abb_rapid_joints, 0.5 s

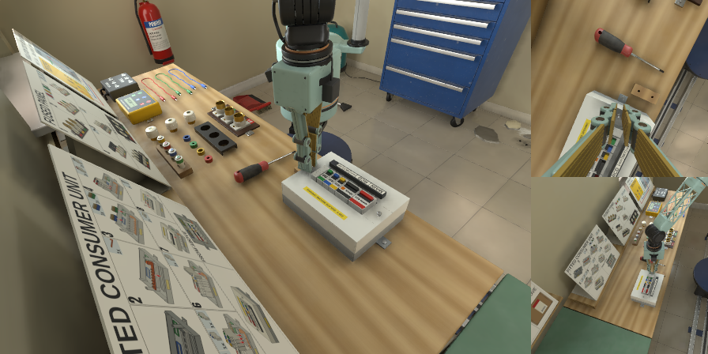R joints -21 39 98 0 43 -60, 775 280 92, 0 0 -100, -98 17 0, 13. Torso joints 41. Base. Camera 1275 465 534, -63 -39 -67, -44 89 -10
MoveAbsJ [-20.5,39.0,98.4,0.3,42.6,-59.7], vmax, fine, tool0;
g_MoveTo 12.6;
Set_torso [40.7];
Set_base [0.0,0.0,0.0];

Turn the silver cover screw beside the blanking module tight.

MoveAbsJ [-20.5,39.5,97.1,0.3,43.6,-106.4], vmax, fine, tool0;
